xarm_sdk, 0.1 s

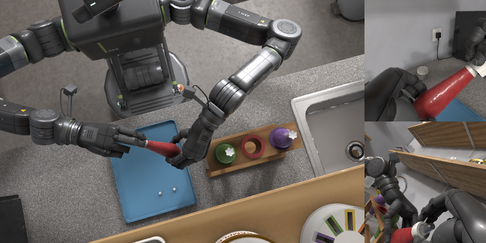R 459 -7 1188, 35 67 -65, 29 59 76, 22, tips 15 27 124, 24 64 125, 6 64 125, -10 43 56, -22 42 51. L 499 70 1110, -3 -65 -76, -92 32 -24, 30, tips 13 -26 124, 21 -73 125, 4 -70 125, -13 -61 124, -27 -60 109. Base. Camera 563 91 1913, -17 4 -99, 26 97 -1
right.set_servo_cartesian([458.6, -6.8, 1188.4, 130.8, 0.5, 153.3])
right.set_gripper_position(194)
right.move_thumb(14.8, 27.0, 123.9)
right.move_index(23.7, 64.0, 125.2)
right.move_middle(6.1, 63.8, 125.5)
right.move_ring(-10.0, 42.9, 55.9)
right.move_little(-21.9, 41.7, 50.7)
left.set_servo_cartesian([499.2, 69.5, 1109.8, -162.6, -37.2, -119.8])
left.set_gripper_position(269)
left.move_thumb(13.3, -25.9, 123.5)
left.move_index(20.7, -72.8, 125.3)
left.move_middle(3.7, -69.8, 125.4)
left.move_ring(-12.6, -60.5, 124.3)
left.move_little(-27.3, -59.8, 109.1)
base.move(0.0, 0.0, 0.0)

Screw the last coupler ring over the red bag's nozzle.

right.set_servo_cartesian([459.6, -6.5, 1187.5, 132.1, -14.4, 139.6])
right.set_gripper_position(63)
right.move_thumb(15.9, 39.6, 120.7)
right.move_index(22.9, 58.5, 123.9)
right.move_middle(6.2, 57.3, 123.4)
right.move_ring(-10.2, 43.2, 55.8)
right.move_little(-21.5, 41.7, 50.6)
left.set_servo_cartesian([498.2, 69.6, 1111.6, -162.5, -37.4, -119.9])
left.set_gripper_position(136)
left.move_thumb(18.1, -63.6, 107.6)
left.move_index(20.3, -54.1, 120.1)
left.move_middle(4.4, -56.4, 120.5)
left.move_ring(-12.0, -54.9, 121.7)
left.move_little(-27.2, -59.8, 109.1)
